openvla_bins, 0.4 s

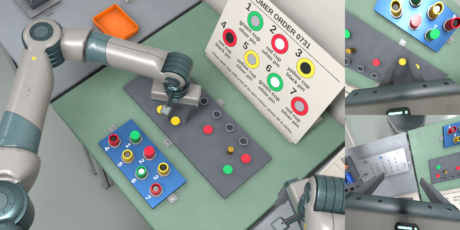R 271 259 1049, -1 45 89, -30 -85 43, 128. L 9 5 1382, -1 45 89, -99 -16 7, 42. Camera 1267, 1 -45 -89

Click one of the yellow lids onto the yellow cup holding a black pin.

128 128 128 128 128 128 255 128 133 138 128 128 128 83
